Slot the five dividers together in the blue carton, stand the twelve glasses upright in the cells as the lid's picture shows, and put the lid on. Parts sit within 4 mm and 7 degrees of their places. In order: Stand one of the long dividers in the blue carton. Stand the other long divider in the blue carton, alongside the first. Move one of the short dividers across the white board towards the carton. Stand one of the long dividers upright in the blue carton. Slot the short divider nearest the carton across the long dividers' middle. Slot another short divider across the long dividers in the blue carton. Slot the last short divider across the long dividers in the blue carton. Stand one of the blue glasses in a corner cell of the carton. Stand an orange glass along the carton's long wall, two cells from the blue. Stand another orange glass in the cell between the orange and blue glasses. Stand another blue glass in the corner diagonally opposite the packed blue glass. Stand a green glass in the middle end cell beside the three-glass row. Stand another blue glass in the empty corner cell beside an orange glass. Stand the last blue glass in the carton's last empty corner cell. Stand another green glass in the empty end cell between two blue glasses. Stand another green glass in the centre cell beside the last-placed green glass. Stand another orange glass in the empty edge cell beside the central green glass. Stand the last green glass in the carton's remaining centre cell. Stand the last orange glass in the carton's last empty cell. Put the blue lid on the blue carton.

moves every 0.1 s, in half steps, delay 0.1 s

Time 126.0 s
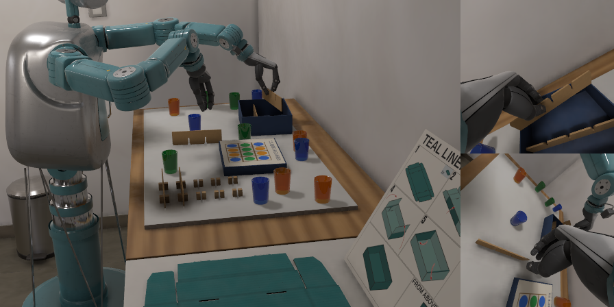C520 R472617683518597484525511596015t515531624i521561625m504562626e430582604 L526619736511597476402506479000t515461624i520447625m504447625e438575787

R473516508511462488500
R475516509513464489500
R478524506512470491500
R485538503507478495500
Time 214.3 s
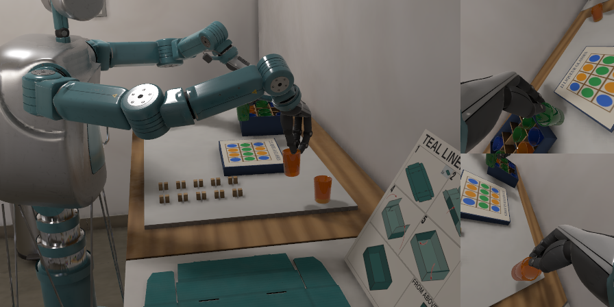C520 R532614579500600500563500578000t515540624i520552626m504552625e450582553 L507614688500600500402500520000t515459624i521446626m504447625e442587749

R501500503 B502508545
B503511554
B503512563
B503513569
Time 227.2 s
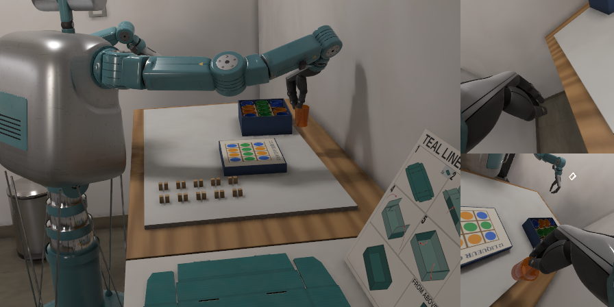C520 R542614683500600499442501582000t515539624i521552625m505552625e495582650 L413626823500600500414500450008t515465625i521442625m504442625e317595805

B510518561
B509516554
B507513545
B506510535
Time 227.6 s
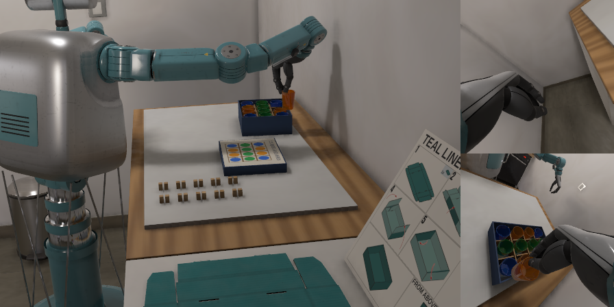C520 R535614720500600499430501571000t515539624i521552625m505552625e495582675 L385626837500600500423500436008t515465625i521442625m504442625e298595804

B504507525
B503504514
hold
hold
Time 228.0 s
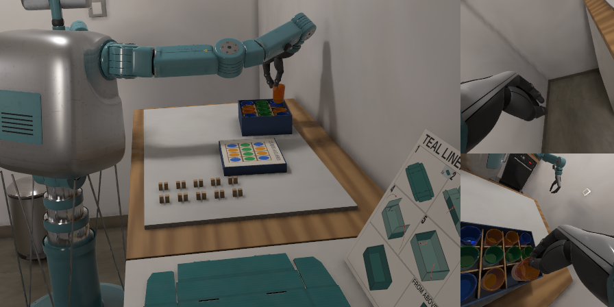C520 R530614738500600499424501565000t515539624i521552625m505552625e493582689 L370626842500600500428500430008t515465625i521442625m504442625e286595802

hold
hold
hold
R498520503499498497500
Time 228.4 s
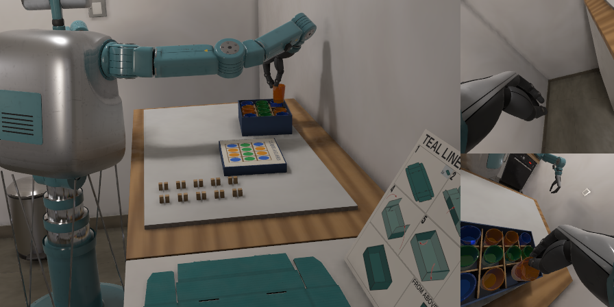C520 R530614737500600500424500565000t515539624i521552625m505552625e493582689 L371626842500600500428500430008t515465625i521442625m504442625e286595802

R496544507498498495500
R497566505
R499572502
R500560500
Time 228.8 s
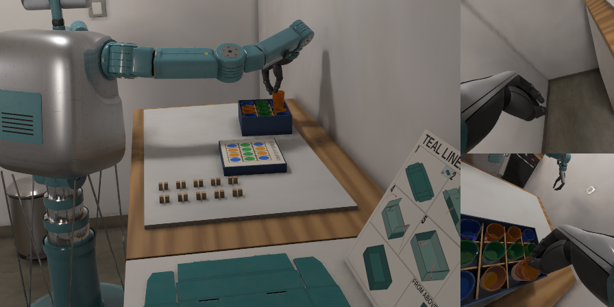C520 R530622738503600499424503565000t515539624i521552625m505552625e493586687 L371626842500600500428500430008t515465625i521442625m504442625e286595802

R500538500t501508497i500494497m500498499
R500518500t500503499i500498499m500499500
R500506500t500499500i500501500m500501500
R500502500498500499500t500499500i500502500m500502500
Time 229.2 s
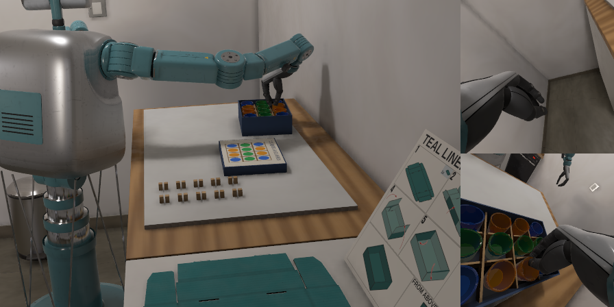C520 R530631738503600499424503565000t515539624i521552625m505552625e493589686 L371626842500600500428500430008t515465625i521442625m504442625e286595802

Rt500498500i500502500m500502500
Rt500498500i500502500m500502500
Rm500502500
Rt501500500
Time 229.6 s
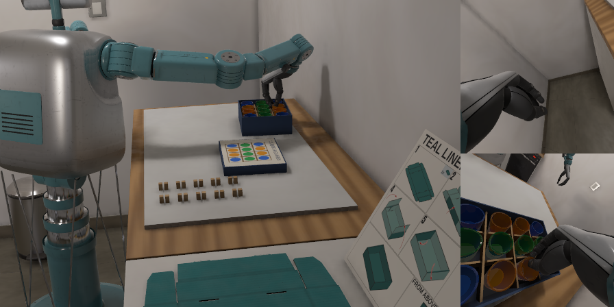C520 R530632738503600498424504565003t515536624i521554625m505554625e493589686 L371626842500600500428500430008t515465625i521442625m504442625e286595802

Rt500502500
hold
R499488502t500496500i500507500m500507500 L503496499t500505500i500495500m500495500
R499464502500502500500t500489500i500513500m500513500 L505488496t500510500i500490500m500489500
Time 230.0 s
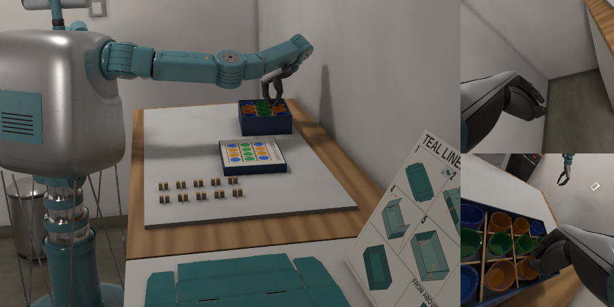C520 R530632738503600498424504565003t515537624i521555625m505555625e493589686 L371626842500600500428500430008t515465625i521442625m504442625e286595802

R494452506500508500500t500483500i500518500m500514500 L519482490498498499500t500515500i500485500m500486500
R488454509499518502500t500480500i500519500m500515500 L539480479497496496500t500518500i500483500m500482500
R485470515497528505500t500480500i500519500m500517500 L564486467496494495500t500519500i500482500m500483500
R482486520497534505500t500482500i500517500m500519500 L582494459494492494500t500517500i500483500m500482500
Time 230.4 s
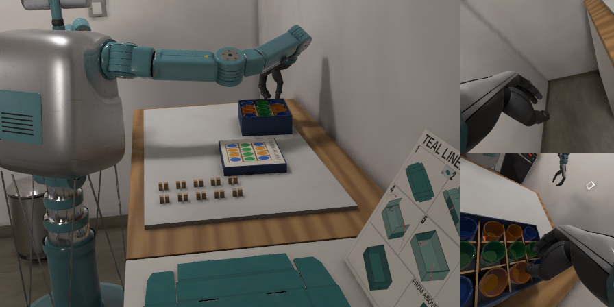C520 R528623740503600498428504569034t515522624i521572625m505570625e493587684 L375622840501600499429500429035t515478625i521428626m504428626e290594803

R478496522497538505500 L592500455494492494500
R478500522497538505500 L594500451494492494500
R478500522499538506500 L595500450494492494500m500498500e583498503
R478500522499540506500 L596500451494492494500
